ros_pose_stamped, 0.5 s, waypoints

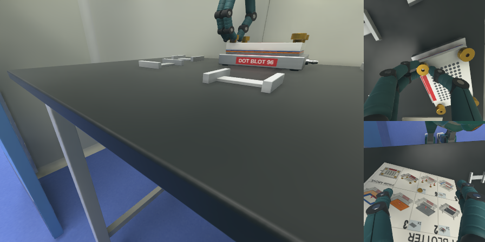R 330 -171 257, 0 0 -100, 0 100 0, 126, tips 0 -75 146, 12 74 147, -12 74 147. L 595 256 73, 0 0 -100, 93 -36 0, 15, tips 0 16 145, 12 -17 147, -12 -15 146. Base. Head 40 25. Camera 156 59 51, 69 58 -42, 64 -77 0
right_pose: {position: {x: 0.3297, y: -0.1714, z: 0.2565}, orientation: {x: 0.000, y: 1.000, z: 0.000, w: 0.000}}
right_gripper: {position: 0.1261}
right_thumb: {thumb_x: 0.0000, thumb_y: -0.0749, thumb_z: 0.1456}
right_index: {index_x: 0.0115, index_y: 0.0736, index_z: 0.1467}
right_middle: {middle_x: -0.0115, middle_y: 0.0736, middle_z: 0.1467}
left_pose: {position: {x: 0.5954, y: 0.2556, z: 0.0730}, orientation: {x: -0.825, y: -0.565, z: -0.001, w: 0.001}}
left_gripper: {position: 0.0148}
left_thumb: {thumb_x: 0.0000, thumb_y: 0.0157, thumb_z: 0.1449}
left_index: {index_x: 0.0115, index_y: -0.0173, index_z: 0.1469}
left_middle: {middle_x: -0.0115, middle_y: -0.0149, middle_z: 0.1461}
base: {forward: 0.0000, left: 0.0000, turn_left: 0.000}
head: {pan: 0.698, tilt: 0.437}

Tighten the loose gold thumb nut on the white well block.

right_pose: {position: {x: 0.3297, y: -0.1715, z: 0.2566}, orientation: {x: 0.000, y: 1.000, z: 0.000, w: 0.000}}
left_pose: {position: {x: 0.5924, y: 0.2556, z: 0.0737}, orientation: {x: -0.999, y: -0.042, z: -0.001, w: 0.000}}
left_gripper: {position: 0.0001}
left_thumb: {thumb_x: 0.0000, thumb_y: 0.0068, thumb_z: 0.1412}
left_index: {index_x: 0.0115, index_y: -0.0074, index_z: 0.1437}
left_middle: {middle_x: -0.0115, middle_y: -0.0086, middle_z: 0.1441}
